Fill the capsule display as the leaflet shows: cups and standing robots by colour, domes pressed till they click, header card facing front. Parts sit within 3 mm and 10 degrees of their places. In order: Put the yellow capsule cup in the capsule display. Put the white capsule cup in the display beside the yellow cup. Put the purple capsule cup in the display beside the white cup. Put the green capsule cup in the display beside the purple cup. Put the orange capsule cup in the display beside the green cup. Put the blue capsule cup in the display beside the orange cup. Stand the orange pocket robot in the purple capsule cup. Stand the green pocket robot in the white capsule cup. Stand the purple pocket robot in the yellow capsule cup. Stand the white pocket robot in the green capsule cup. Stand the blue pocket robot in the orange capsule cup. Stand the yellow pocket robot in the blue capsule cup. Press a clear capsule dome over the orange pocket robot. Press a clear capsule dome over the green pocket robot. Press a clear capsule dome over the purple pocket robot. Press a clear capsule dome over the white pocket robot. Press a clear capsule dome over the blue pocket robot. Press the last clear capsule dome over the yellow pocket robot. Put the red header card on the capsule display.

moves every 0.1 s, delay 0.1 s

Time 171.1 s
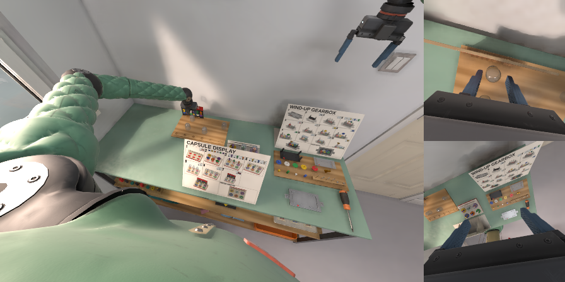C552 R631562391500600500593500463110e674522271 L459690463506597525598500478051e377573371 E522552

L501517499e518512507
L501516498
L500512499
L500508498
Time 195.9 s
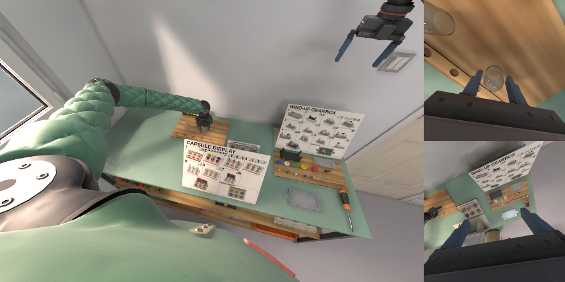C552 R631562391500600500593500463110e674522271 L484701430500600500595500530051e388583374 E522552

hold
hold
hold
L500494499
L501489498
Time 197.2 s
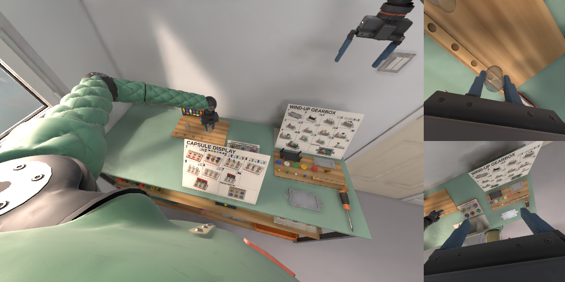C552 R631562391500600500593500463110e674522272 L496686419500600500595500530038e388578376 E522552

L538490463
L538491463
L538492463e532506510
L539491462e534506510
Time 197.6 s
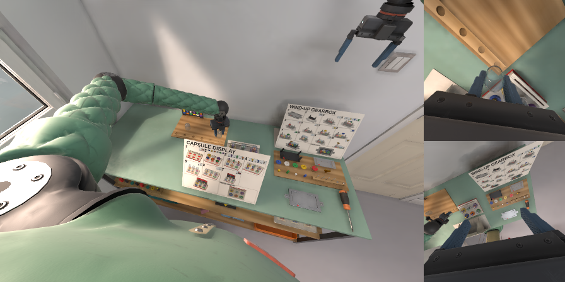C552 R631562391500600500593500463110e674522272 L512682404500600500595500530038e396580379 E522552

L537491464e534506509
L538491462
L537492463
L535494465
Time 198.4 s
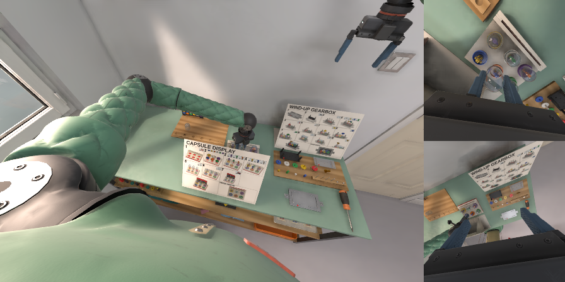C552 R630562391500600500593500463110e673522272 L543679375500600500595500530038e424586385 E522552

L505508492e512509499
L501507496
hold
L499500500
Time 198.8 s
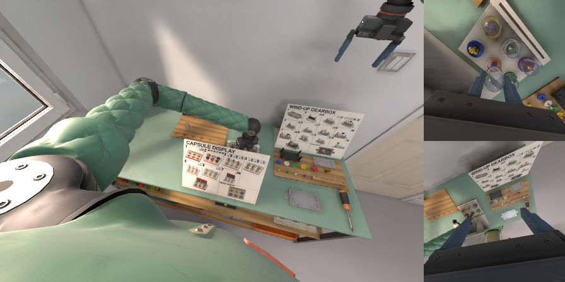C552 R630562391500600500593500463110e673522272 L546683372499600500595501530038e426588384 E522552

hold
hold
hold
hold
hold
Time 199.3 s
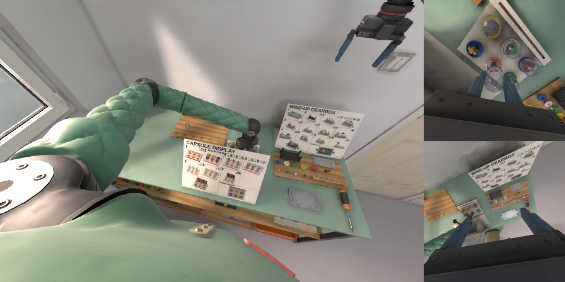C552 R630562391500600500593500463110e673522272 L546683372500600500595500530038e426588384 E522552

hold
hold
L497499500
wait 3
L499502499
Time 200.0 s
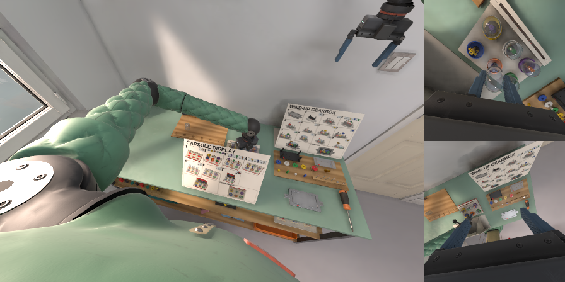C552 R630562391500600500593500463110e673522272 L545683372500600500595500530038e426588384 E522552

L499506499
L499512499
L499517499500500500490
L499521498500500500490
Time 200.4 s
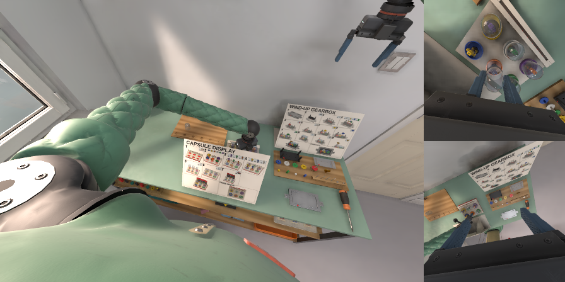C552 R630562391500600500593500463110e673522272 L546688372500600500595500530038e427591383 E522552

L499522499501500499490e508513496
L499519500e508510497
L499515499500500500500
L499511499
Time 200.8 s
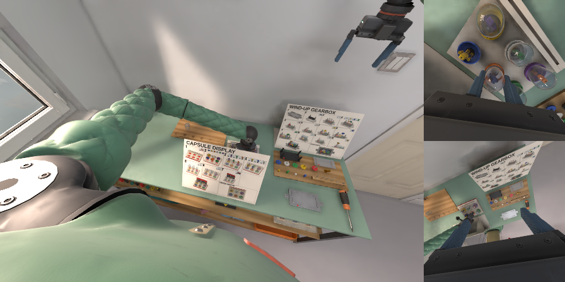C552 R630562391500600500593500463110e673522272 L546697372500600500595500530038e428595382 E522552

L498510499
L498511499
L498512499
hold
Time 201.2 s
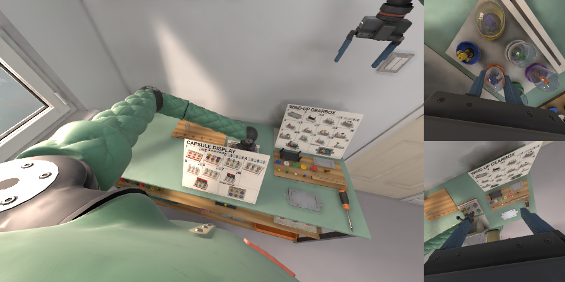C552 R631562391500600500593500463110e674522273 L546697373500600501595500530039e429596383 E522552

hold
L498511499
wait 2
L498509499
L498507499
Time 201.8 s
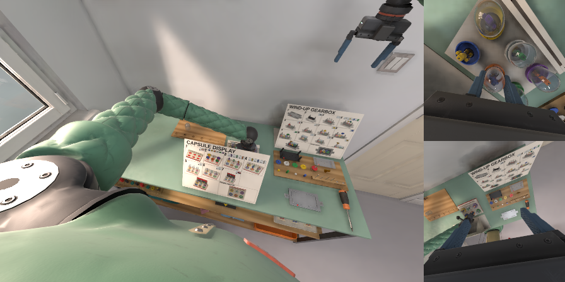C552 R631562392500600500593500463110e673523273 L546698373500600500595500530039e429596383 E522552

L498505499
L498502499
L498499499
L498496499
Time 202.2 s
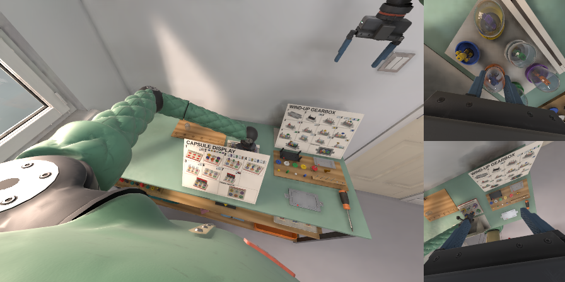C552 R631562391500600500593500463110e673522272 L546697372500600500595500530039e429596382 E522552

L498494499
L498494499
hold
hold
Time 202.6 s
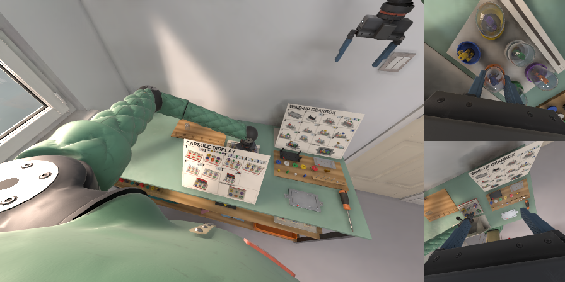C552 R630562391500600500593500463110e673522272 L545696372500600500595500530039e428595382 E522552

L499498499
hold
hold
L499499500
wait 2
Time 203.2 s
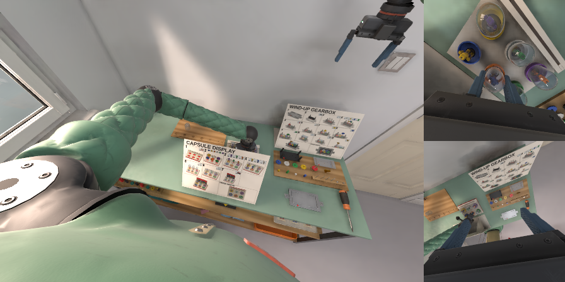C552 R630562391500600500593500463110e673522272 L545696372500600500595500530039e428595382 E522552

L499500499
L499502499
L499503499
L499502500500500500513
hold
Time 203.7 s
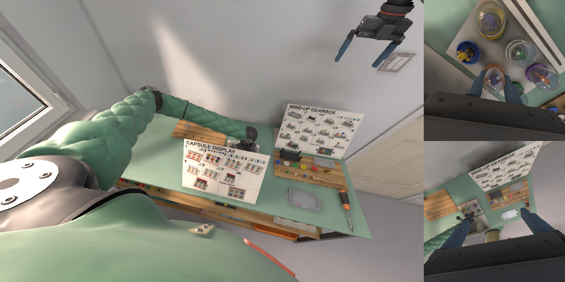C552 R630562391500600500593500463110e673522272 L546697372500600500595500530039e428596382 E522552

hold
hold
hold
L499495499e504498501
L498489499e502495502
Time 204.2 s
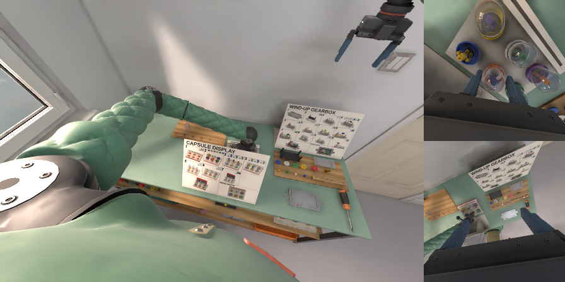C552 R630562391500600500593500463110e673522272 L546697372500600500595500530052e428596382 E522552

L498480500e501492503
L497474500e498489504
L493469503e494486504
L486469509e487485503
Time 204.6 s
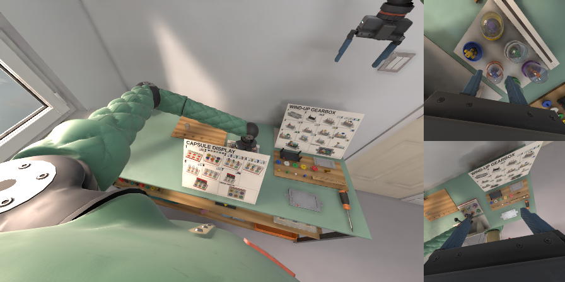C552 R630562391500600500593500463110e673522272 L545689372500600500595500530052e426592383 E522552

L477474515e480484502
L471483519e475487500
L464492525e470490497
L457499530e466493494
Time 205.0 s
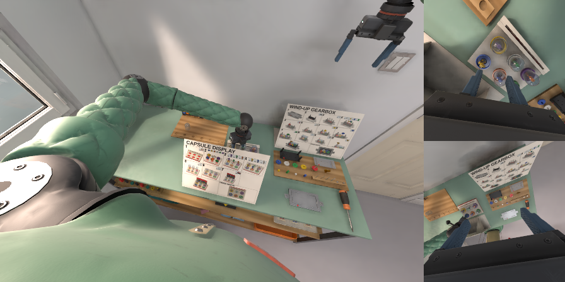C552 R630562391500600500593500463110e673522272 L535679380500600500595500530052e417584384 E522552

L455503532e465495492
L454504532e467493492
L453504532e469494491
L454504532e470496490
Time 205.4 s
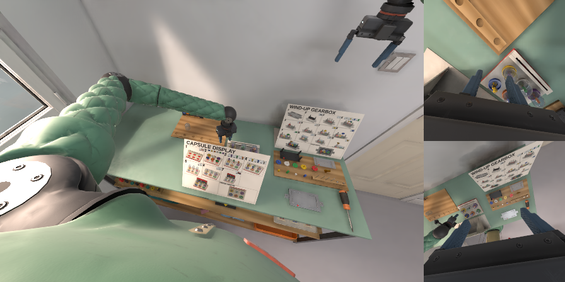C552 R631562391500600500593500463110e674522271 L516681393500600500595500530052e400580380 E522552

L455504532e475496491
L453504533e476495491
L454504532e478495491
L455504532e481498491
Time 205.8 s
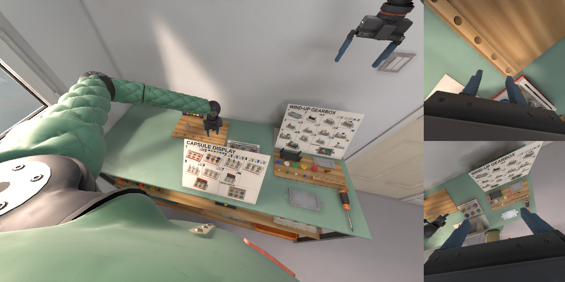C552 R631562391500600500593500463110e674522272 L497683407500600500595500530052e386577375 E522552

L454504533e484498492
L455504532e485499492
L455504531e488500493
L455504531e490500494
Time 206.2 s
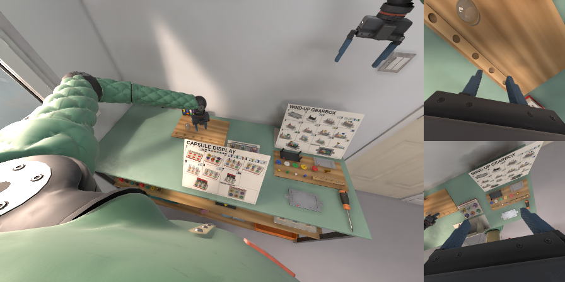C552 R631562391500600500593500463110e674522272 L477686422500600500595500530052e376575370 E522552

L457503530e492500495
L461503528e496502497
L467502523e500504499
L474501518e503504501
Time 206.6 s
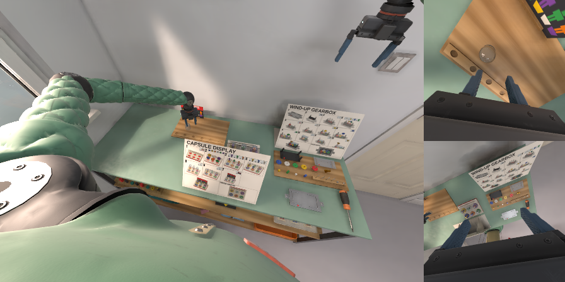C552 R631562391500600500593500463110e674522272 L458688436500600500595500530052e369574366 E522552

L482500512e504503502
L489499507e506504503
L495498502e507504504
L499498500
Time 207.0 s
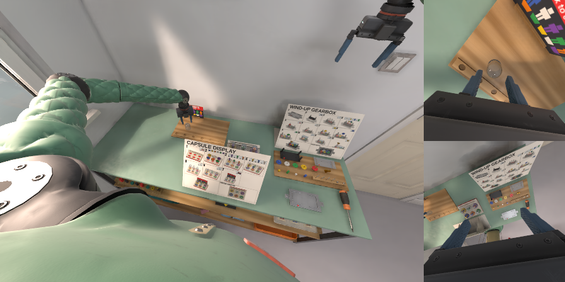C552 R631562391500600500593500463110e674522271 L452689440500600500595500530052e367573365 E522552

hold
hold
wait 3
L501498498
L502498498
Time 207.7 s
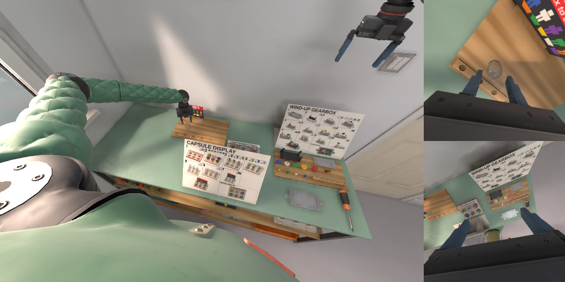C552 R631562391500600500593500463110e674522271 L452689440500600500595500530052e367573365 E522552

hold
hold
hold
L500501499
L500505499
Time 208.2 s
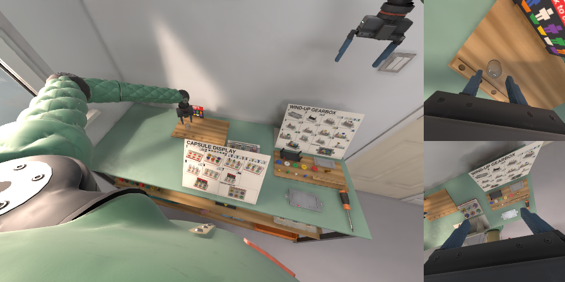C552 R631562391500600500593500463110e674522272 L453689440500600500595500530052e368573365 E522552

L500511499
L500516499
L501518498
L501516499
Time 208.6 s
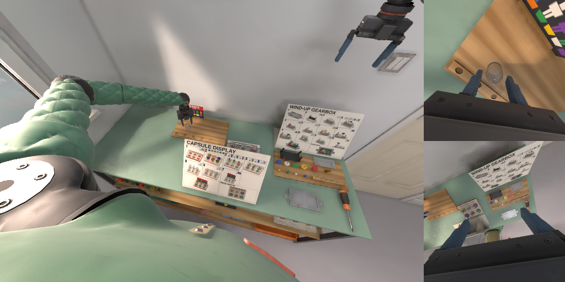C552 R631562391500600500593500463110e674522272 L452695440500600500595500530052e369576366 E522552

L500513499
L500508498
hold
L501499499
